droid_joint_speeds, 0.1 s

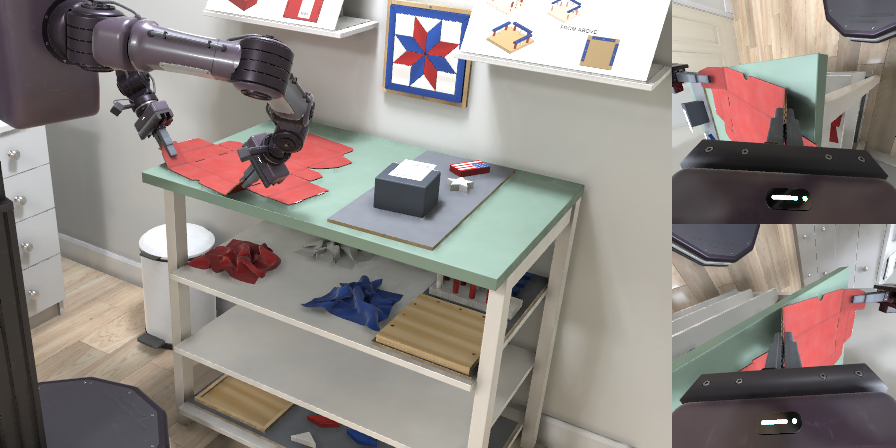R joints 84 61 -114 100 -36 28 -50, 447 -158 41, -4 68 -73, -3 73 68, 2. L joints 84 61 -119 108 -26 17 -41, 426 123 33, 4 -68 -73, -5 73 -68, 2. Torso joints 744. Base. Camera -592 -1503 730, 64 64 -42, 72 -69 4

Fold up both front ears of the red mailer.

[0.01, -0.03, 0.00, -0.03, -0.01, 0.03, -0.02, 0.62, -0.01, 0.01, 0.01, -0.01, 0.01, 0.04, 0.00, 0.62, 0.000, 0.000, 0.000, 0.00]
